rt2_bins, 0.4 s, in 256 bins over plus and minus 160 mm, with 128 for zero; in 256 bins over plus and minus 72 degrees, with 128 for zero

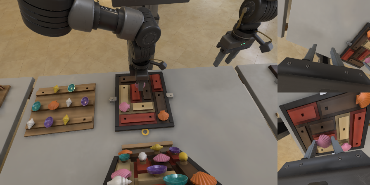R 408 -95 870, 0 -1 -100, 100 -7 0, 47. L 430 241 980, 0 0 -100, 17 -99 0, 47. Camera 790 -165 1393, -54 9 -84, 15 99 1

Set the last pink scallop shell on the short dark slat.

0 130 148 108 128 128 128 154 128 128 128 128 128 128 145
